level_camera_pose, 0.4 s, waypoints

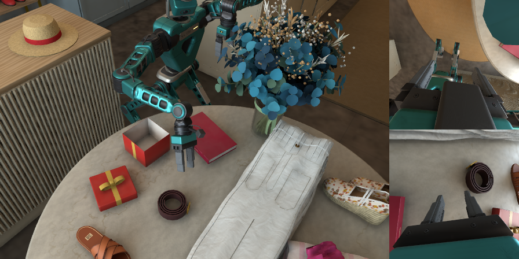R 7 956 732, 9 80 -60, -59 -44 -68, 49. L 169 796 1283, 0 100 0, -59 0 -81, 94. Camera 1800, 3 72 69, 100 -4 0
R502739433509580440441456432049 L542699571500600500441500419094

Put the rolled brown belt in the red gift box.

R499738410535574442420491440050
